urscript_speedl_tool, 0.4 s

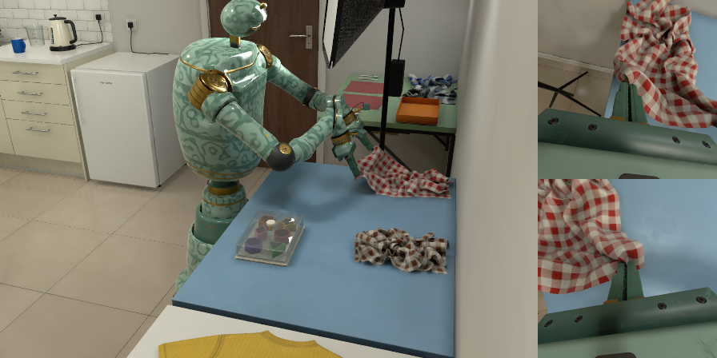R 295 776 1689, 40 90 -13, -30 0 -95, 2. L 373 752 1869, 62 76 -20, -30 -1 -95, 2. Base. Camera 1638, -1 43 90, 100 2 0

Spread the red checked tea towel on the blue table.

speedl(in_tool([0.049, 0.105, -0.027, 0.01, 0.45, 0.00]), a=5) # right
rq_move(249) # right
speedl(in_tool([0.009, 0.065, -0.007, -0.01, 0.06, 0.02]), a=5) # left
rq_move(255) # left
set_base([0.000, 0.000, 0.000])
